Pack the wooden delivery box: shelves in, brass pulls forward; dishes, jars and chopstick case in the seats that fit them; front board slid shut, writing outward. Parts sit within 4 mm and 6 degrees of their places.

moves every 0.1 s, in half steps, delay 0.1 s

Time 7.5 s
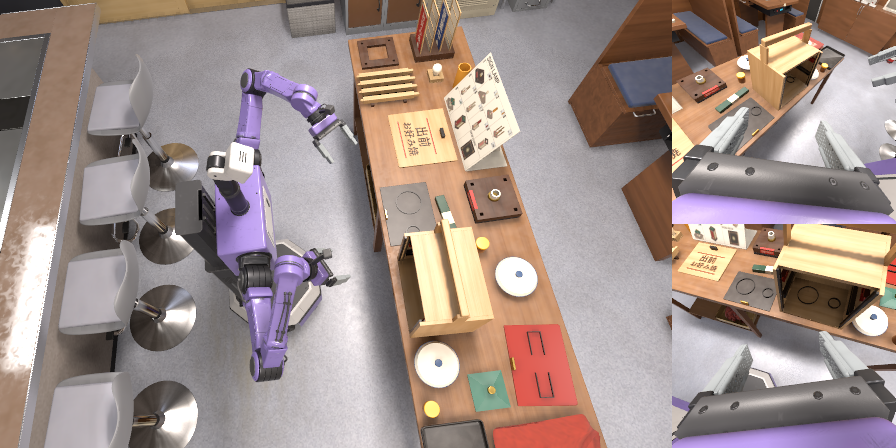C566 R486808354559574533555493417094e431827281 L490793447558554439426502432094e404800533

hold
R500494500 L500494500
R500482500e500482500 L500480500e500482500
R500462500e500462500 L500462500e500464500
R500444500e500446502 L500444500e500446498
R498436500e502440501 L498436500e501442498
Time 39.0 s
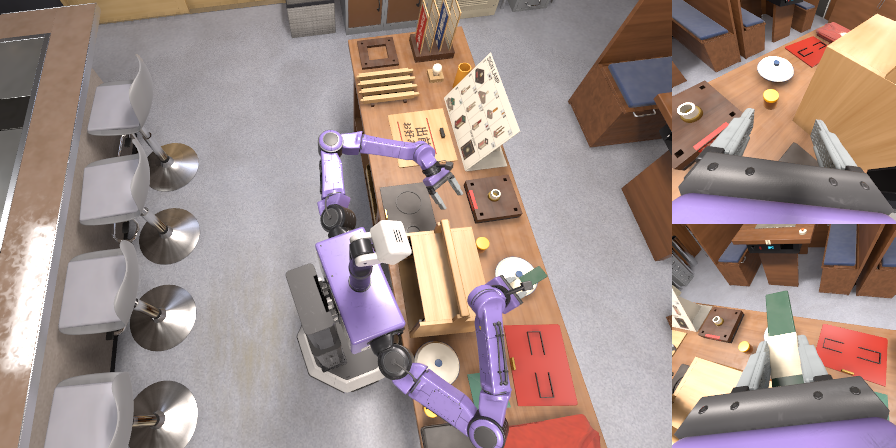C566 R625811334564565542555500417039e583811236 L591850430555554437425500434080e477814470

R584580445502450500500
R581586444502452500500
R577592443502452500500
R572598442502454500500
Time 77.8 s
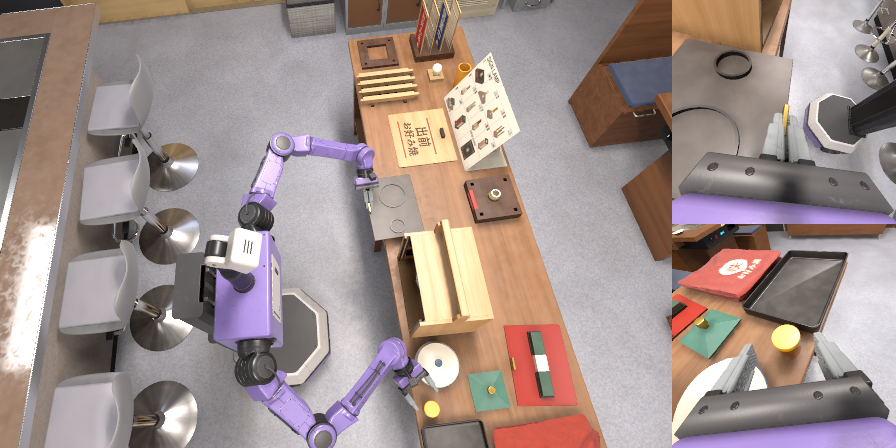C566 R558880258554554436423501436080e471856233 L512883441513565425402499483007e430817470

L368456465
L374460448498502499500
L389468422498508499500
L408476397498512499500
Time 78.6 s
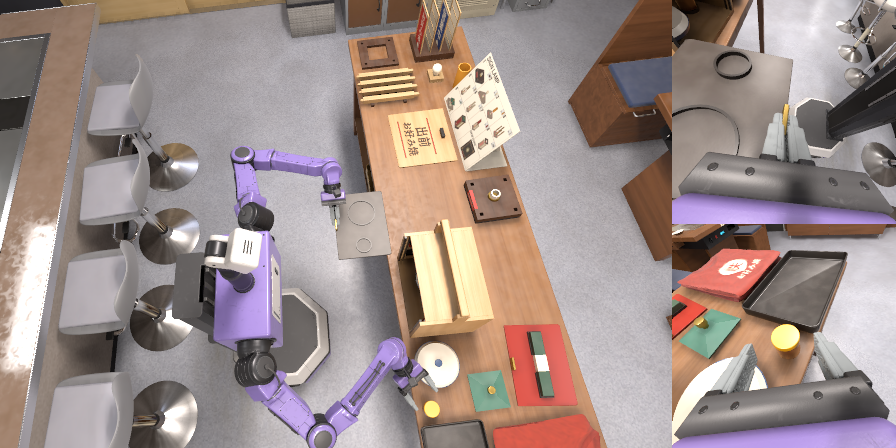C566 R558880258554554436423501436080e471856233 L480874415507565424401500490007e393834468

L503494355498508499500
L511494356
L517492356
L524492357500498498500
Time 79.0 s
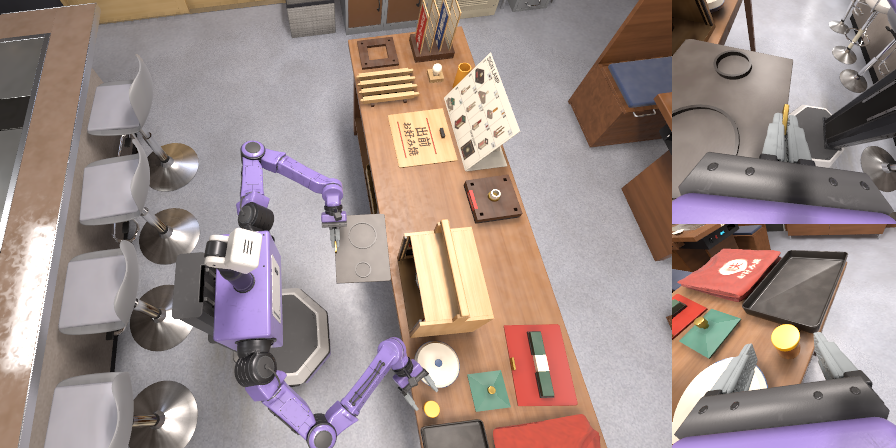C566 R558880259554554436423501436080e471856233 L481873391504565424400499494007e402830471

L526490358
L530490357500496498500e659404477
L532490359500494498500e662414453
L533490361498494499500e655426436
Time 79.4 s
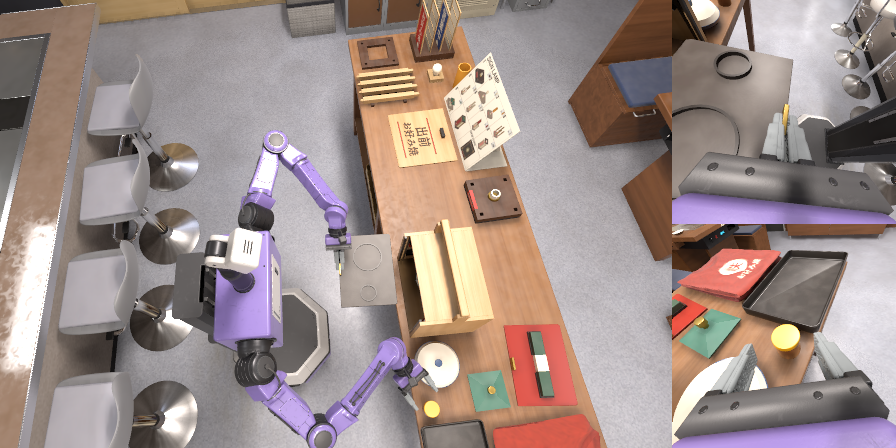C566 R558880259554554436423501436080e471856233 L486872365505566425400499493007e433810469

L528490382
L521492409497496497500
L512494446
hold
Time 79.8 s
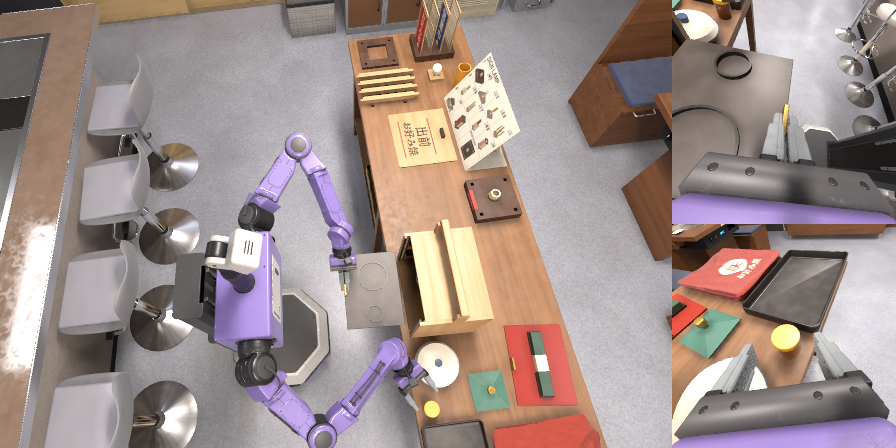C566 R558880258554555436423501436080e471856233 L490871349507565424400499490007e451802459

hold
L501498498
hold
hold
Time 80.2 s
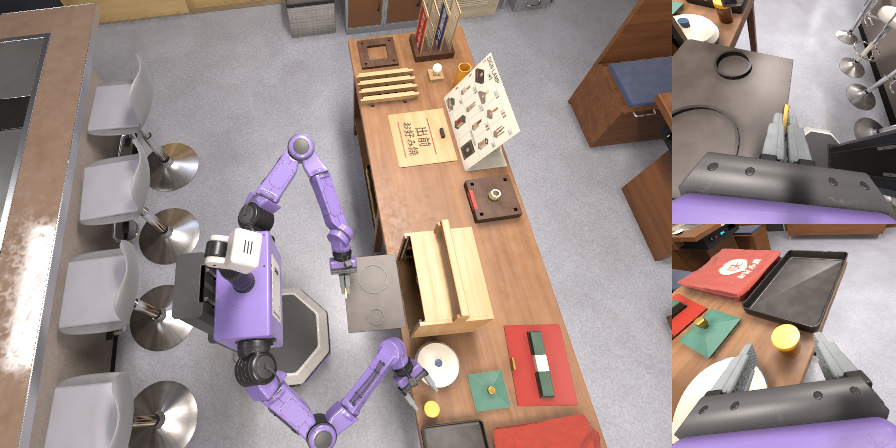C566 R558880259554554436423501436080e471856233 L490871348507565424401500490007e452802459

L513500501499500496500
L525500502
L538498503
L546498503
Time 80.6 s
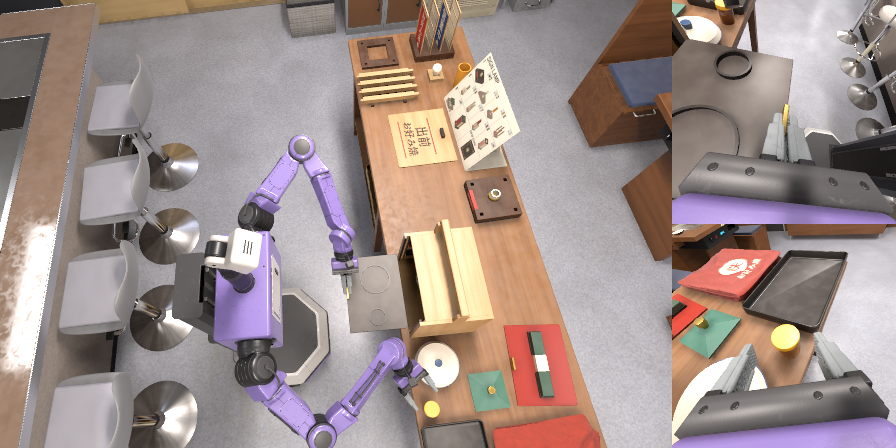C566 R558880259554555436423501436080e471856233 L494871348508564424400500490007e453803458

L548498505
L550498504499500496500
L550498504
L551498506
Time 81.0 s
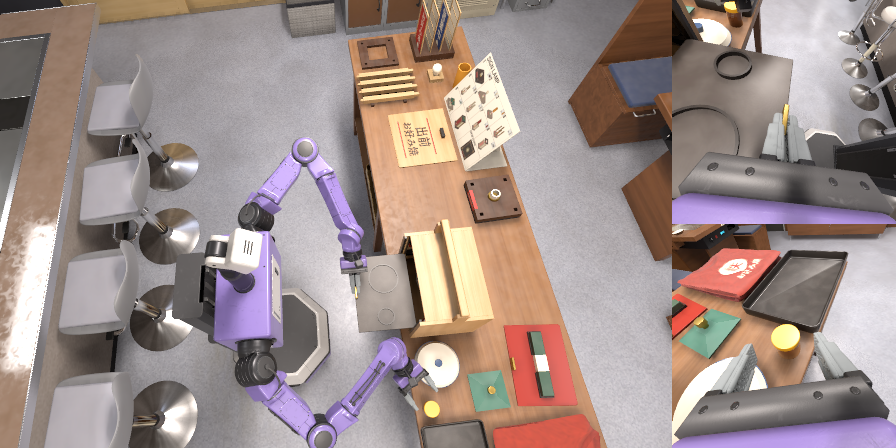C566 R558880258554555436423501436080e471856233 L501871348508564424400501490007e455805457

L561498506
L574498507
L584500509500498498500
L589498510e533512474
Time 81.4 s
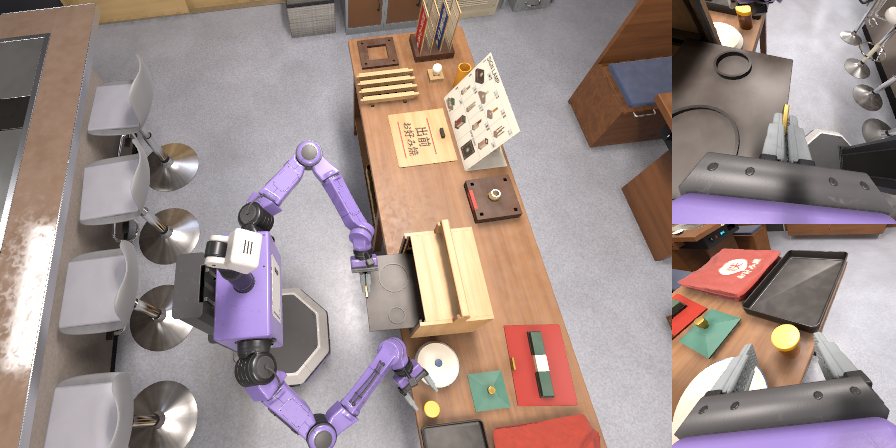C566 R558880258554555436423501436080e471856233 L513871350508564424400501490007e460809455

L589498510
L582498507
L567498507
L553498506
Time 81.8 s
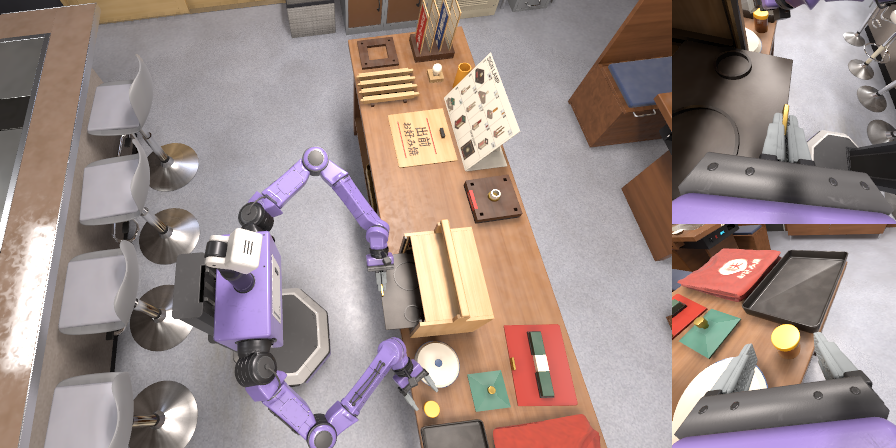C566 R558880258554555436423501436080e471856233 L525871351508564424400501490007e464810451

L536498506
L525498502
hold
L508498500
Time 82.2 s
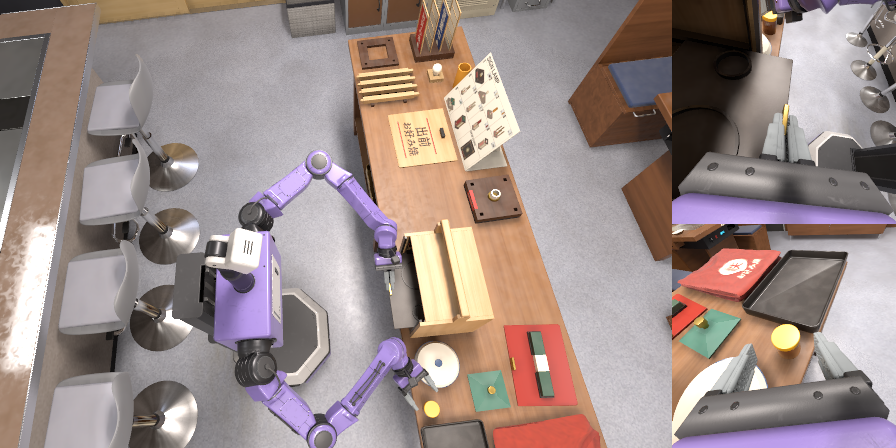C566 R558880258554555436423501436080e471856233 L531871351509564424401501490007e467812448

hold
hold
hold
L498500500500500500517
hold
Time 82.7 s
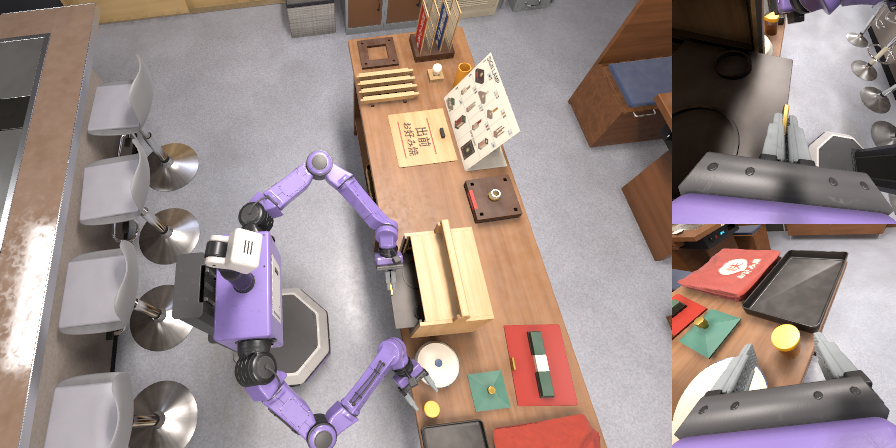C566 R558880258554555436423501436080e471856233 L532871351509564424401501490007e468812448

L498500500
hold
hold
hold
R500496500500502500500 L500480500
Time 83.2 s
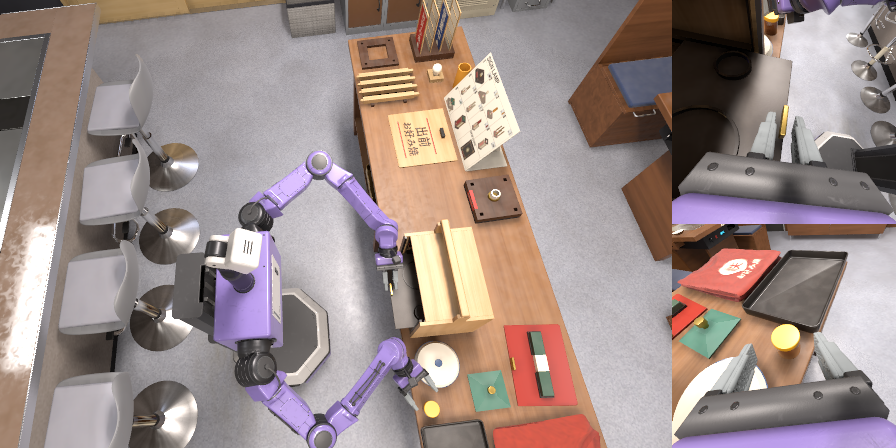C566 R558880258554555436423501436080e471856233 L532871351509564424401501490024e468812448

R498494500499502502500 L500460500
L497446505500498500500
L489446515500494500491
L474460537498482500500
